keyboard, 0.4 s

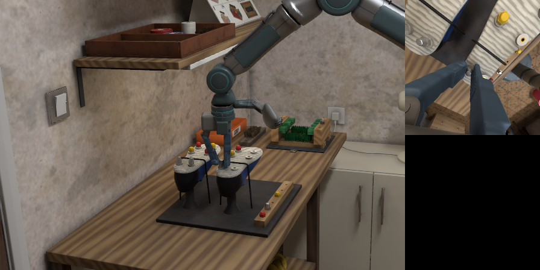R 34 569 1613, -1 100 4, 100 1 -8, 14. Camera 1557, -1 29 96, 100 5 0

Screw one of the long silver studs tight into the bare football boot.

> a4 s5 k4 e51 j2 x5
